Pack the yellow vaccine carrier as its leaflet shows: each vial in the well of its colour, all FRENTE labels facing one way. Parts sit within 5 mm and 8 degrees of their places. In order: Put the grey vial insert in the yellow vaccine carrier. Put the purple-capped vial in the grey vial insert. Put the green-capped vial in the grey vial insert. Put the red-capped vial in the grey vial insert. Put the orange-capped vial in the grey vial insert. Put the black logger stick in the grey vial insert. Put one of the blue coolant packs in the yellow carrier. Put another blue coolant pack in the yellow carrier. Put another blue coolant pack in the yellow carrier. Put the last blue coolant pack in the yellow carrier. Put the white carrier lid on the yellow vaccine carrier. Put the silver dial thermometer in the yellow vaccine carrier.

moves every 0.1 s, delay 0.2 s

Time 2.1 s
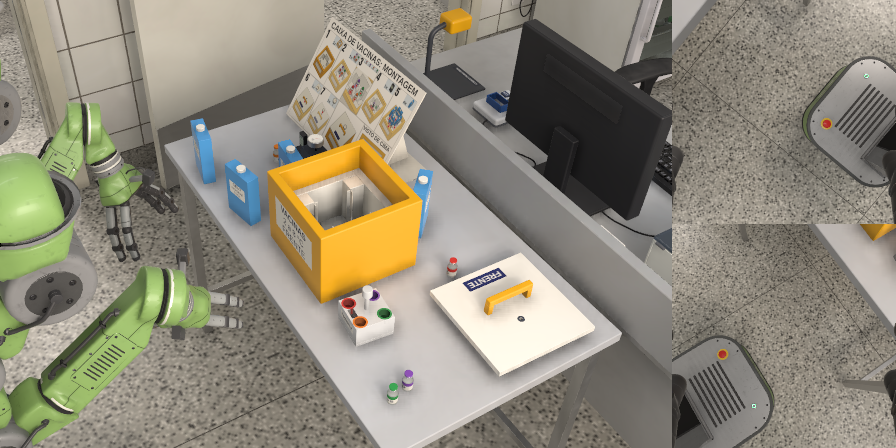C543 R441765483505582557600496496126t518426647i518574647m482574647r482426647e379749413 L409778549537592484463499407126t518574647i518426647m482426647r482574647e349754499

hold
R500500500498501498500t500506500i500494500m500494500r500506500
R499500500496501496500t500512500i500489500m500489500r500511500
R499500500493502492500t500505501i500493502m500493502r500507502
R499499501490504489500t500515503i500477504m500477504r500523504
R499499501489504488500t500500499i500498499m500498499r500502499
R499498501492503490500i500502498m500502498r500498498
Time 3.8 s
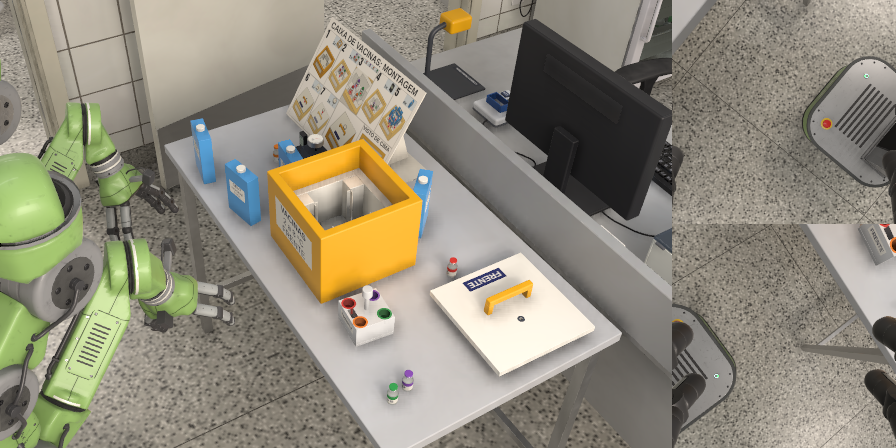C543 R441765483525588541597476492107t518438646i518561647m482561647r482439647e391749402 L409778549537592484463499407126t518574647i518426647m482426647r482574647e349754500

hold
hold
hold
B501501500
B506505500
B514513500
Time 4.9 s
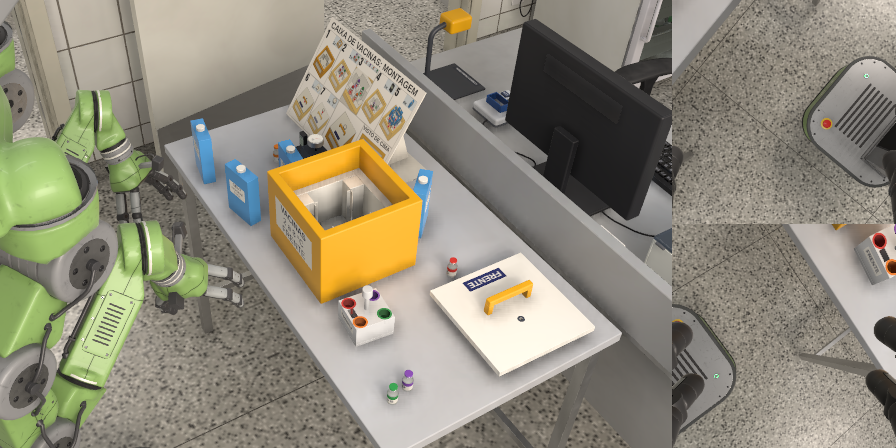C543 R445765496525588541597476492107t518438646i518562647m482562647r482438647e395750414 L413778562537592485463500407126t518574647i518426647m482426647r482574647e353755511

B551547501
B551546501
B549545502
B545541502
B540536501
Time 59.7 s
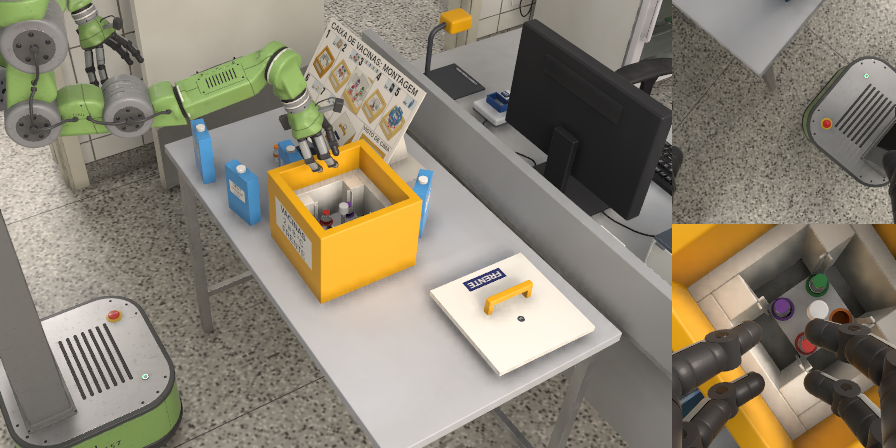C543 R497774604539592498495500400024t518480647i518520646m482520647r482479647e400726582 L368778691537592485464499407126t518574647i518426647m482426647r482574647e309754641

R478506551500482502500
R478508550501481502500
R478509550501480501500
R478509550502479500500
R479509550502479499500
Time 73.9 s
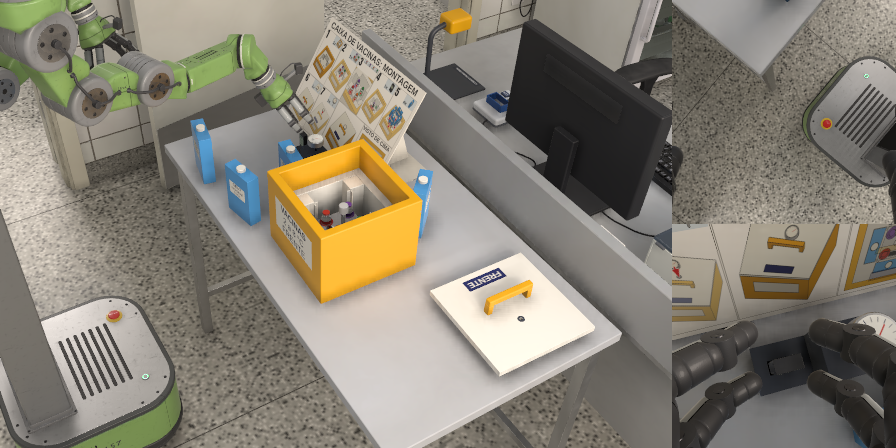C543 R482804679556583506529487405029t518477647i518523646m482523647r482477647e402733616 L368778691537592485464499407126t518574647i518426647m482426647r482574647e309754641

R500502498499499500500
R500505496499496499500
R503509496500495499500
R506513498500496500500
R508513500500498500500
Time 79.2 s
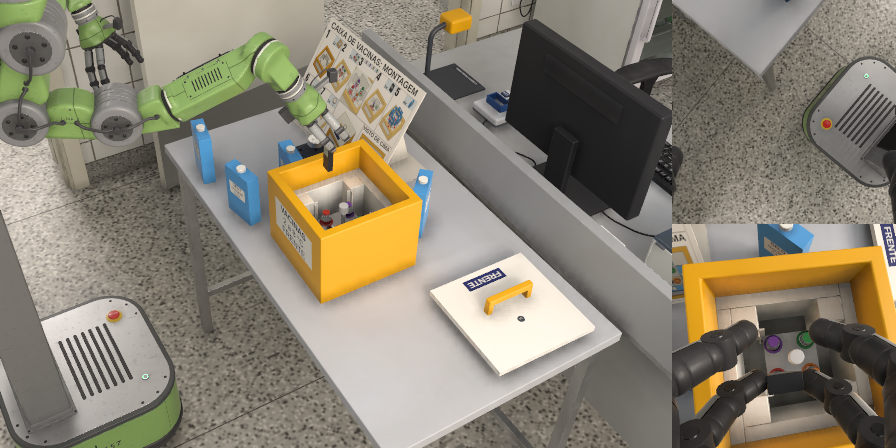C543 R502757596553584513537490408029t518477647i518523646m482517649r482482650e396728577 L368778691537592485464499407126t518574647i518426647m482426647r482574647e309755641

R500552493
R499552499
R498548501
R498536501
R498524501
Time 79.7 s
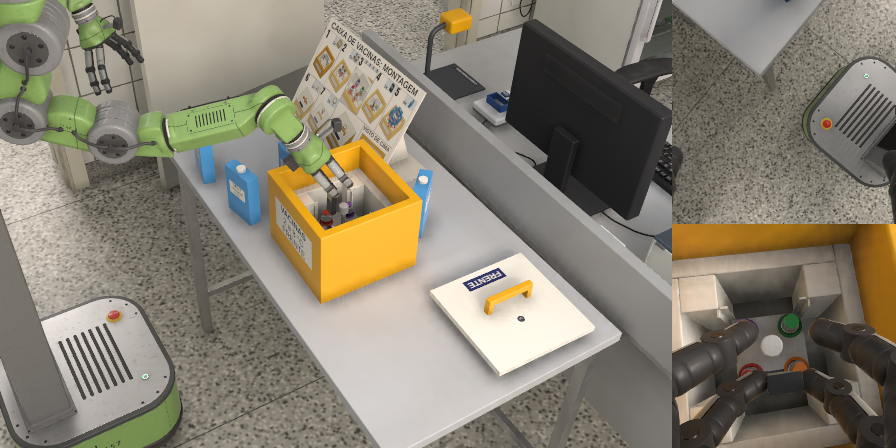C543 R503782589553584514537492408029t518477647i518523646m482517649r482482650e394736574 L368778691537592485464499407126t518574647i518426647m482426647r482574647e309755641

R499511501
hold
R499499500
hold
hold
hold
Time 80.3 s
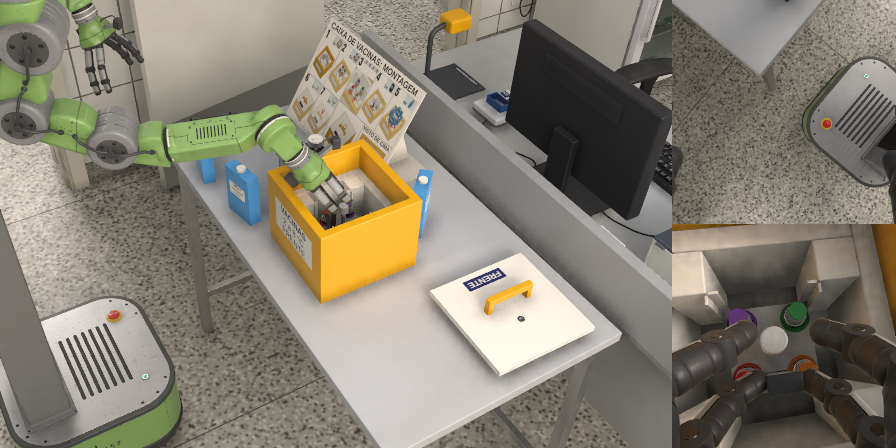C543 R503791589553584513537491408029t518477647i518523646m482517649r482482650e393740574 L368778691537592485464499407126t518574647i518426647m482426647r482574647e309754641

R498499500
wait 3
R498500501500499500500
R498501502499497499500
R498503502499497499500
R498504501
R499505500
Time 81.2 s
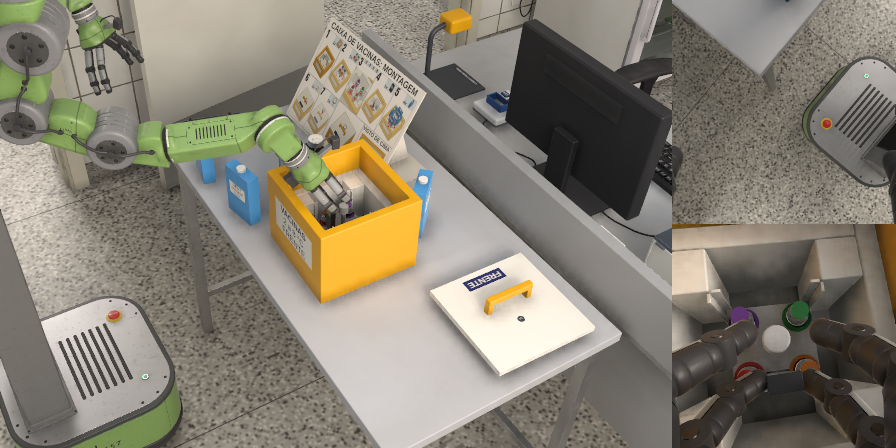C543 R503792590553584514539491408029t518477647i518523646m482517649r482482650e393740574 L368778691537592485464499407126t518574647i518426647m482426647r482574647e309755641

R499505500
R499505499
R498505500
R498507500
R498509500
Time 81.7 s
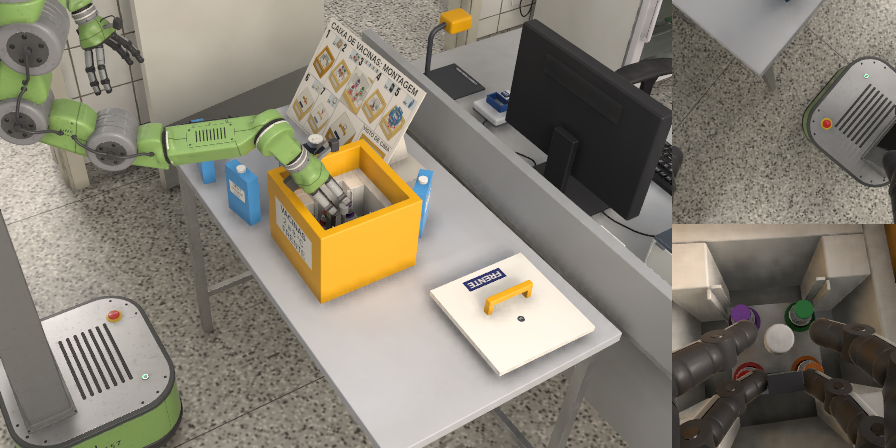C543 R503794590553583514540490409029t518477647i518523646m482517649r482482650e393741574 L368778691537592485464499407126t518574647i518426647m482426647r482574647e309754641

R500508500
R500507500
R499505500
R498503499
hold
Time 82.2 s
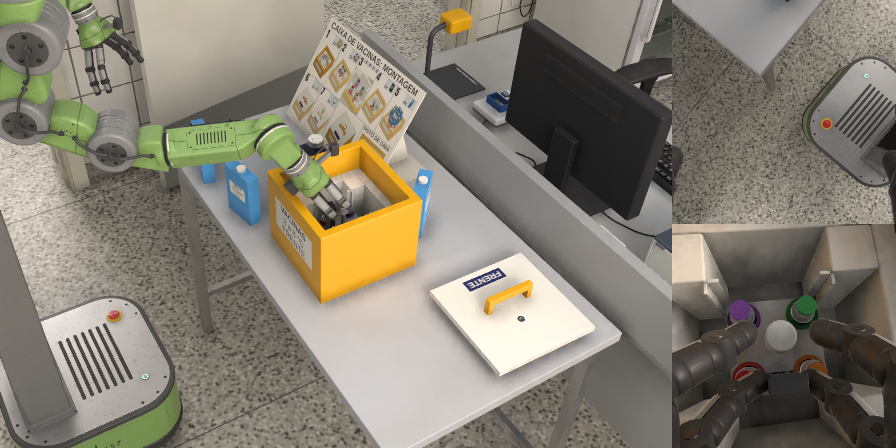C543 R503797590553583514540490409029t518477647i518523646m482517650r482483650e393741574 L368778691537592485464499407126t518574647i518426647m482426647r482574647e309755641

hold
hold
R499498500
R499495500
R500493500
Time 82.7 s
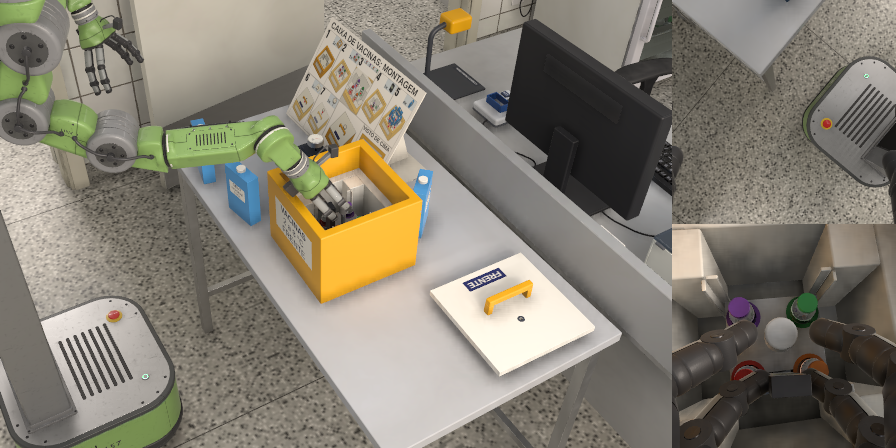C543 R503797590553583514540490409029t518477647i518523646m482517649r482484649e393742574 L368778691537592485464499407126t518574647i518426647m482426647r482574647e309755641

R500492500
R499494500
R499496500
hold
hold
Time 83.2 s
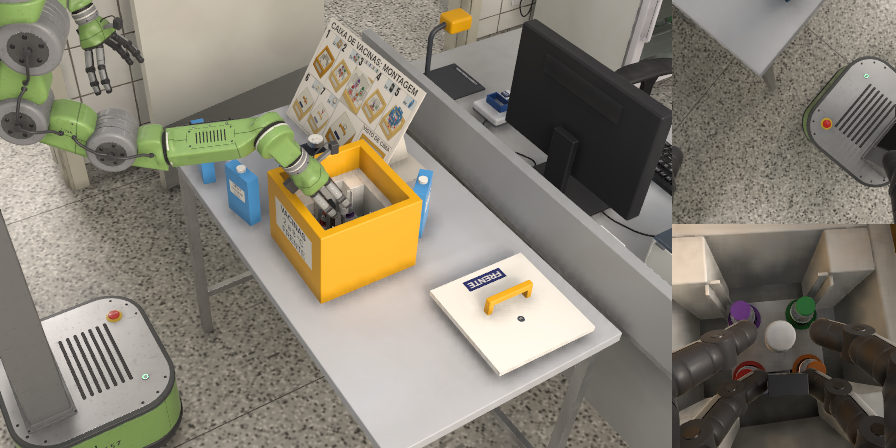C543 R503795590553584514540490409029t518477647i518523646m482517650r482483650e393741574 L368778691537592485464499407126t518574647i518426647m482426647r482574647e309755641

hold
R499500499501497500500
R499501499501495499500
R499502499501494499500
R499502500501495499500
R499503499
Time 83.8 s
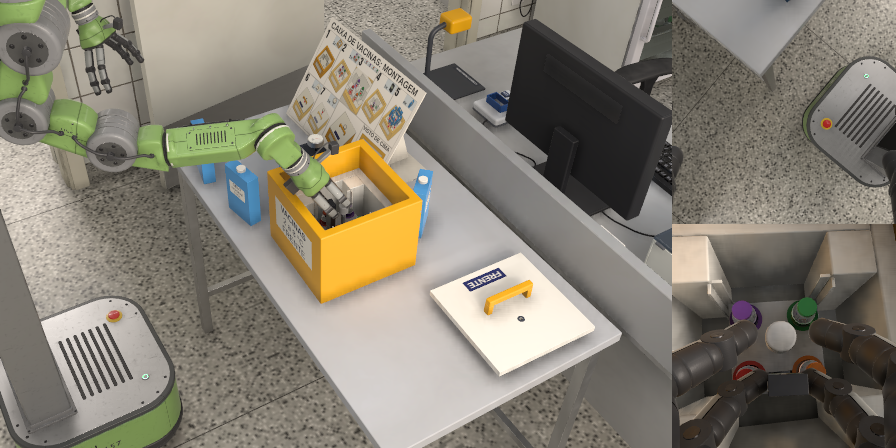C543 R503795590553583517543491410029t518477647i518523646m482517650r482483650e393741574 L368778691537592485464499407126t518574647i518426647m482426647r482574647e309755641

R498505500500498500500
R499505500
R499505500500500500500
R499505499
R498505500
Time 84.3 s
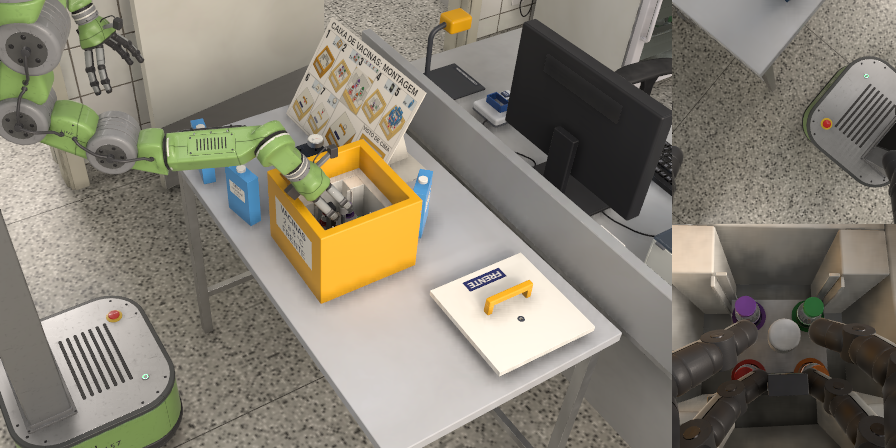C543 R503798590552583520548491413029t518477647i518523646m482517650r482483650e393742573 L368778691537592485464499407126t518574647i518426647m482426647r482574647e309755641

R499504500
R499504500
R499504500
R499504500
R498504500
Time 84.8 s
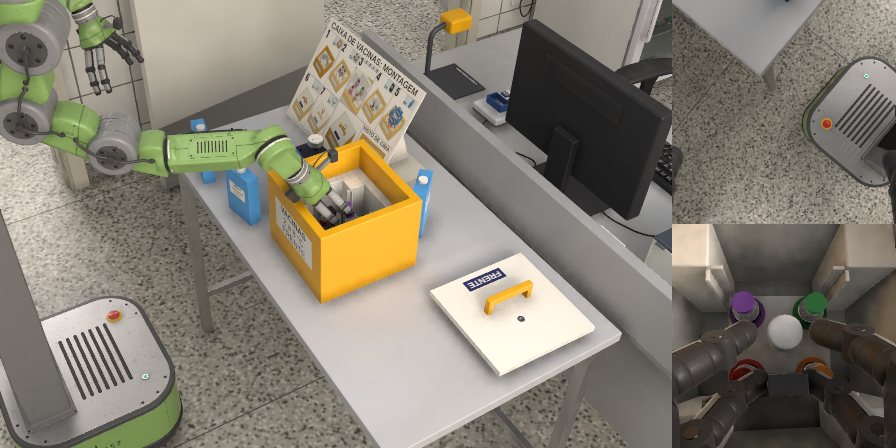C543 R503800590552583520547491412029t518477647i518523646m482517650r482483650e393743573 L368778691537592485464499407126t518574647i518426647m482426647r482574647e309755641

R498503500
hold
R499499500
hold
hold
hold
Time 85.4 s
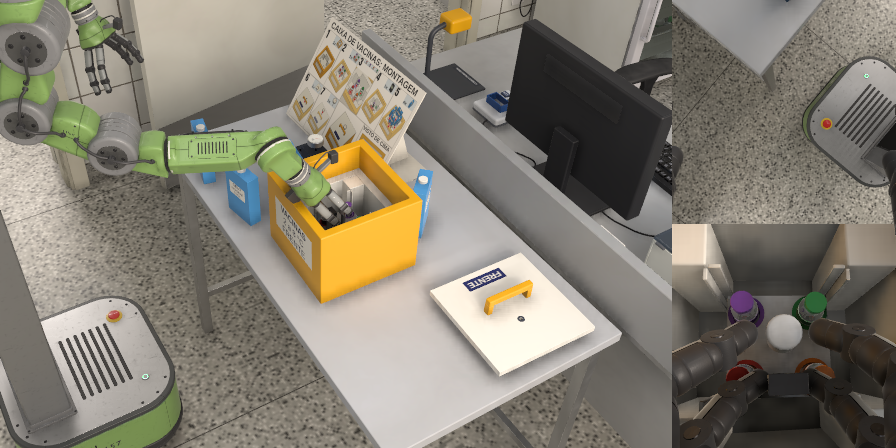C543 R503801590552583520547491412029t518477647i518523646m482517650r482483650e394743573 L368778691537592485464499407126t518574647i518426647m482426647r482574647e309755641

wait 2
R498500500m500490497r500510497
Rm500496499r500504499
R498499500m500501500r500499500
Rt500499500i500501500m500501500
Rt500497500i500503500m500501500r500498500
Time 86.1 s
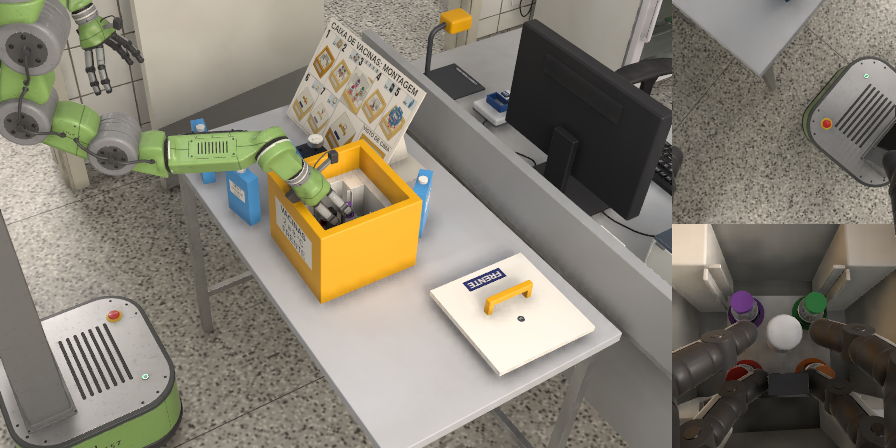C543 R503801590552583520547491412029t518477647i518523646m482518650r482483650e393743573 L368778691537592485464499407126t518574647i518426647m482426647r482574647e309755641

Rt500496500i500504500m500502500r500497500
Rt500499500i500502500
Rt500501500i500499500r500496500
Rt500504500i500497500m500502500r500495500
Ri500496500
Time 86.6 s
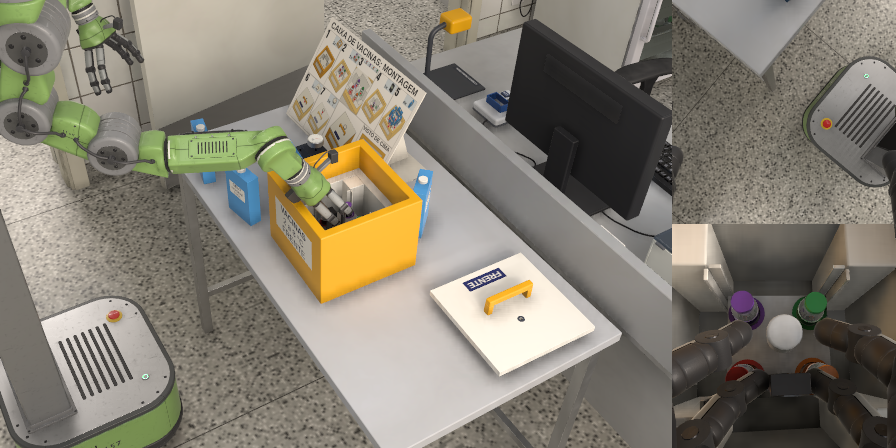C543 R503801590552583520547491412035t518474647i518526646m482520650r482482650e393743573 L368778691537592485464499407126t518574647i518426647m482426647r482574647e309755641

Rm500502499r500494500
R498494500r500494500
R498487500r500493501
R498482500m500500501
R499481500m500501499r500499499
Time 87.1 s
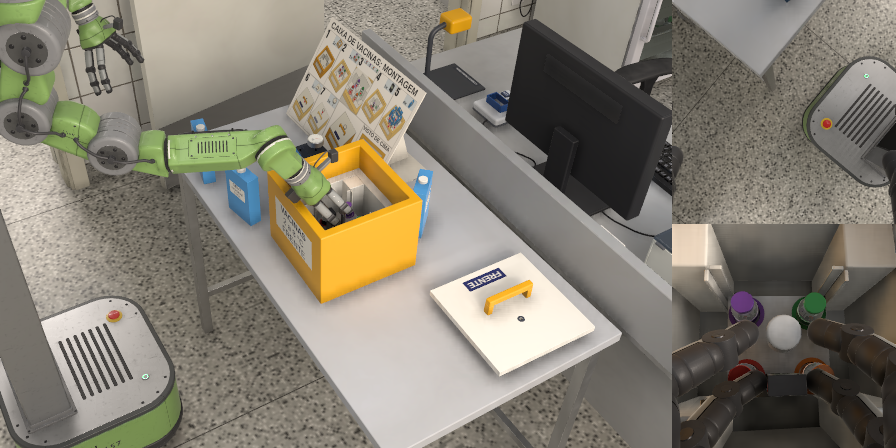C543 R503800590552583520547491412028t518478647i518522646m482522649r482479649e393742573 L368778691537592485464499407126t518574647i518426647m482426647r482574647e309755641

R499486500m500502498r500499497
R500493500m500501498r500501497
hold
Rm500499499r500501499
R499499500t500498500i500502500m500501499r500499500
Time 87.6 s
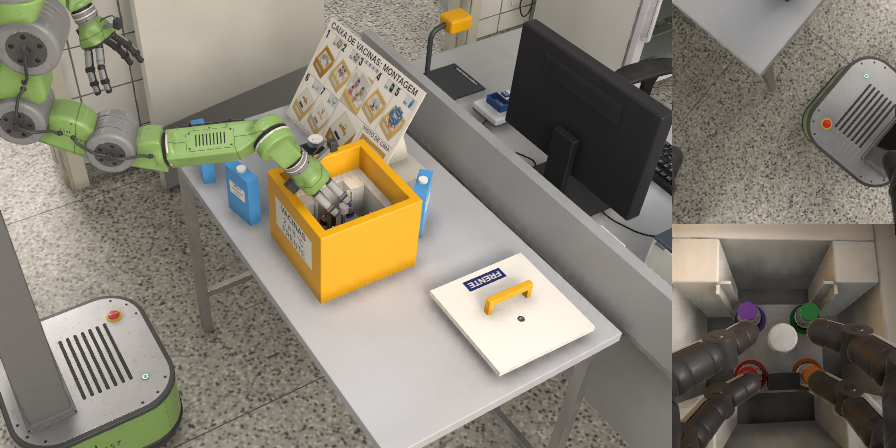C543 R503793590552583520547491412028t518478647i518522646m482523647r482477647e393741573 L368778691537592485464499407126t518574647i518426647m482426647r482574647e309755641

R499492500t500493500i500508500m500507500r500493500
R498484501t500487500i500513500m500513500r500488500
R497470504499500501500t500484500i500517500m500516500r500484500
R495460509498499503500t500483500i500518500m500518500r500482500
R490454518496498508500t500483500i500518500m500519500r500482500
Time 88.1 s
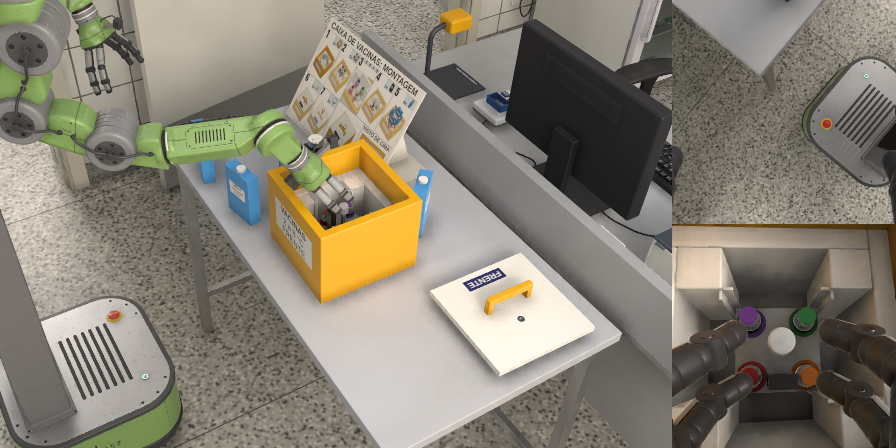C543 R503791590553583520547491412041t518471647i518528646m482528647r482471647e393740573 L368778691537592485464499407126t518574647i518426647m482426647r482574647e309755641

R485456528494498513500t500482500i500518500m500519500r500481500
R481466538492497516500t500487500i500514500m500514500r500486500
R478477546492497518500
R475489550491497519500e525479526
R474497551491497519500e525482529
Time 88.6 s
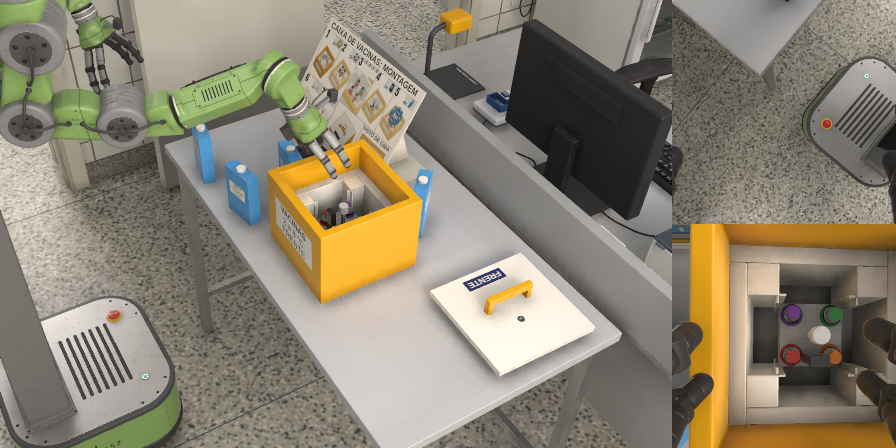C543 R496770603536592513552492415097t518443647i518556647m482557647r482443647e399729578 L368778691537592485464499407126t518574647i518426647m482426647r482574647e309755641

R474505551492496519500
R474510551493496518500
R475519547493496518500e524484533
R478527543494497517500e524495533
R483535533496498512500
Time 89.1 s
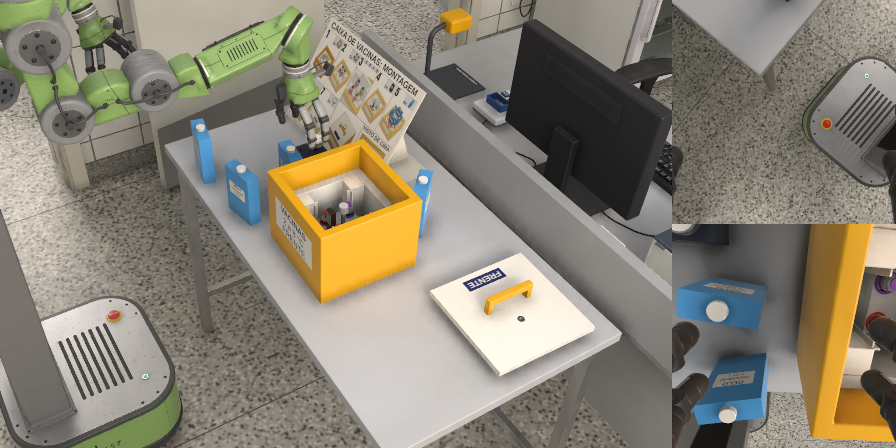C543 R484771627507600502558497418100t518442647i518558647m482558647r482442647e410718592 L368778691537592485464499407126t518574647i518426647m482426647r482574647e309754641

R488540522498499507500
R493536510
R496527503
R499515499
hold
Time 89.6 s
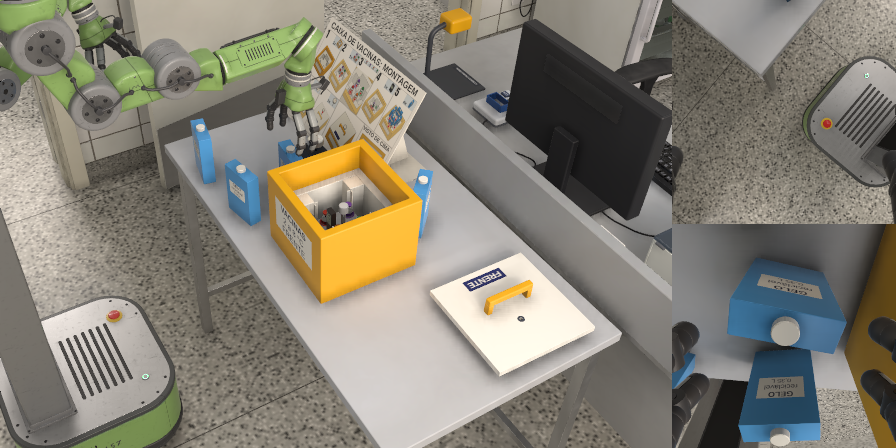C543 R476790642488599494560503420100t518442647i518558647m482558647r482442647e419719604 L368778691537592485464499407126t518574647i518426647m482426647r482574647e309755641

R500500499
hold
hold
hold
hold
R499500498
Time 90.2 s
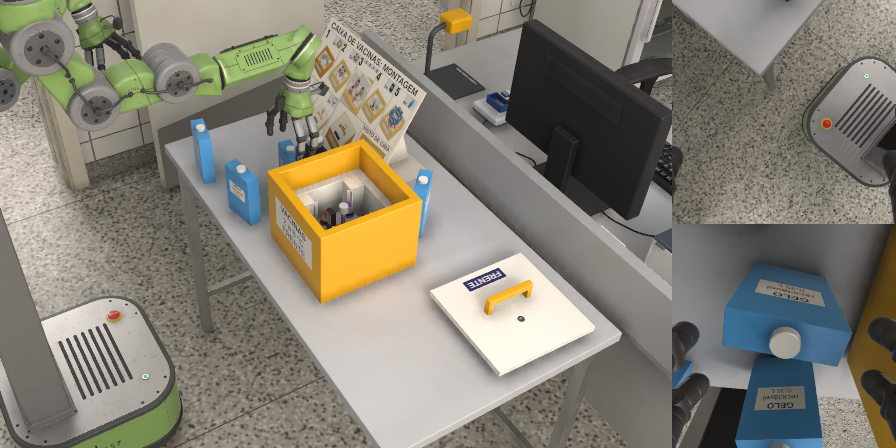C543 R476793642489599495560503420100t518442647i518558647m482558647r482442647e418722604 L368778691537592485464499407126t518574647i518426647m482426647r482574647e309755641

hold
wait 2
R500503500t500507500i500496500m500497500r500503500
R499508500t500512500i500490500m500491500r500509500
R499513500t500512500i500489500m500489500r500511500
R499515500500499500500i500488500m500489500r500511500
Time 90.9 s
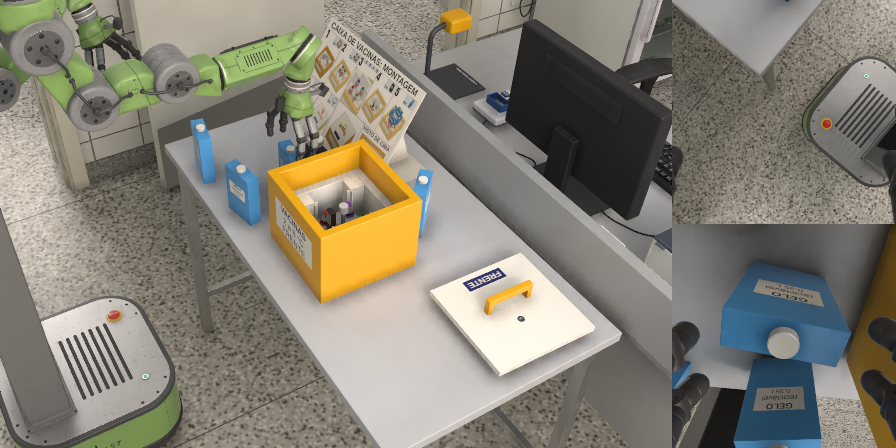C543 R477793641489599495560503420098t518443647i518558647m482558647r482442647e419722604 L368778691537592485464499407126t518574647i518426647m482426647r482574647e309755641

R499514499i500488500m500489500r500511500
R499511499t500491500i500488500m500494500r500511500
R499508499i500488500m500501500r500511500
Ri500488500m500501500r500512500
R499500500i500488500r500512500
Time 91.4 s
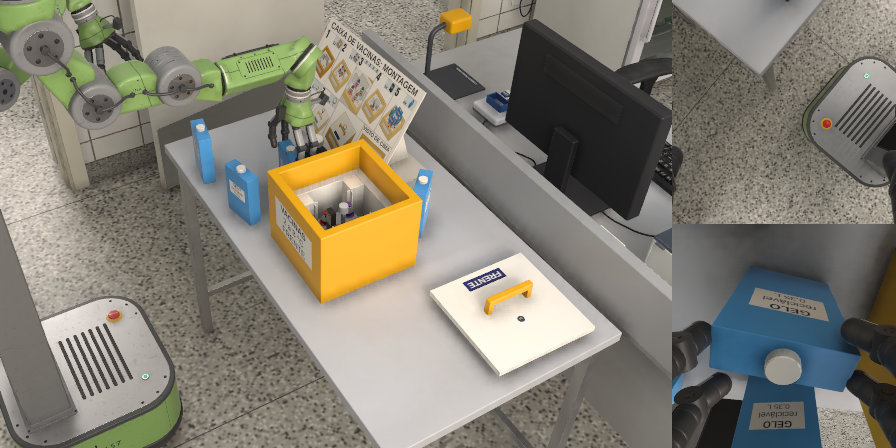C543 R477800642489599495561503421073t518450647i518540647m482547647r482459647e419724604 L368778691537592485464499407126t518574647i518426647m482426647r482574647e309755641

Ri500488500r500513500
Ri500487500r500513500
Ri500487500r500513500
Rt500509500i500497499m500496500r500503499
Rt500515500i500493497m500488500r500507497
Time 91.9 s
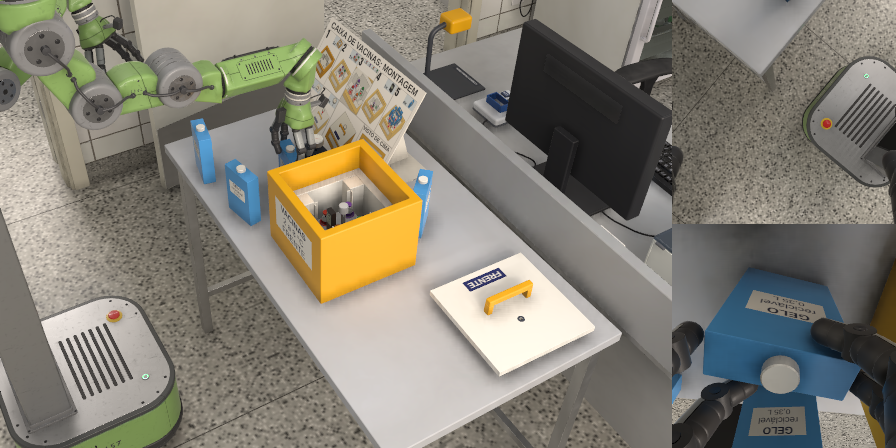C543 R476801642489599495561503421061t518445647i518522647m482548647r482476647e419725604 L368778691537592485464499407126t518574647i518426647m482426647r482574647e309755641

Rt500518499i500488494m500481498r500513494
Ri500486494m500481498r500514494
Rt500514499i500490496m500480498r500510496
Rm500482498
Rr500508497
